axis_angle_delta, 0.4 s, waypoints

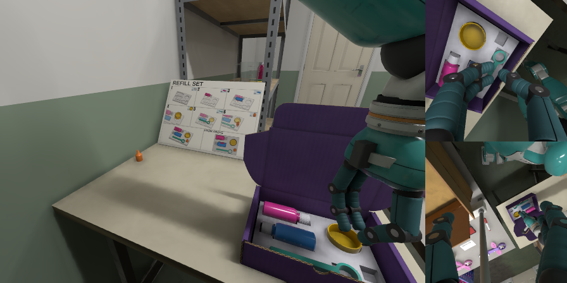R 230 -191 470, 2 19 -98, -1 98 19, 126, tips 0 -75 146, 12 74 147, -12 74 147. L 446 47 112, -4 -4 -100, -63 -77 5, 5, tips 0 12 146, 12 -11 147, -12 -11 147. Base. Head 46 24. Camera 172 66 324, 64 66 -40, 72 -70 0

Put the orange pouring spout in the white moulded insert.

right position: 0.0 0.0 0.0; index: 0.0 0.0 0.0; middle: 0.0 0.0 0.0
left position: -1.0 5.3 3.5; rotation: 0.59 0.62 -0.52 1.5; gripper: 3.1; thumb: 0.0 1.2 0.0; index: 0.0 -1.2 0.0; middle: 0.0 -1.3 0.0
